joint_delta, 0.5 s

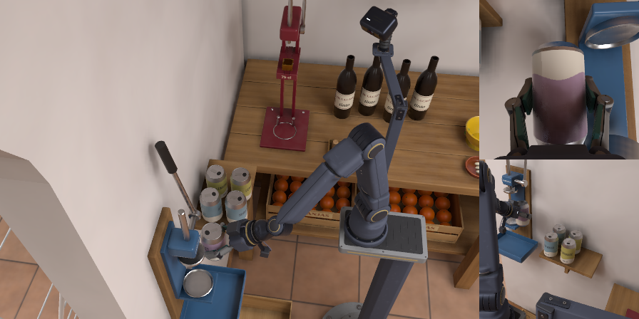R joints -28 9 10 125 85 -31 -62, 546 192 151, 82 1 -57, -1 100 0, 63. Camera 307 851 1374, 13 -61 -78, -99 -17 -4

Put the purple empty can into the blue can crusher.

R485523508484504478510495
